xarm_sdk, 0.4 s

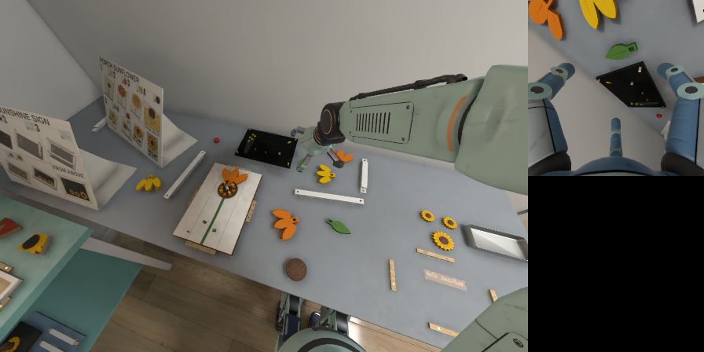R 505 227 116, 43 22 -88, -47 88 -1, 126, tips 0 -71 146, 61 36 147, -61 35 146. Base. Camera 58 233 574, 53 18 -83, 32 -95 0
arm.set_servo_cartesian([505.4, 226.6, 116.3, -179.0, 28.9, -151.5])
arm.set_gripper_position(752)
arm.move_thumb(0.0, -70.9, 146.3)
arm.move_index(61.3, 35.7, 146.8)
arm.move_middle(-61.2, 35.1, 146.4)
base.move(0.0, 0.0, 0.0)

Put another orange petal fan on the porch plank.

arm.set_servo_cartesian([562.8, 140.2, 102.9, -180.9, 9.7, -152.6])
arm.set_gripper_position(754)
arm.move_thumb(0.0, -70.4, 146.3)
arm.move_index(61.1, 35.4, 146.8)
arm.move_middle(-61.2, 34.9, 146.4)
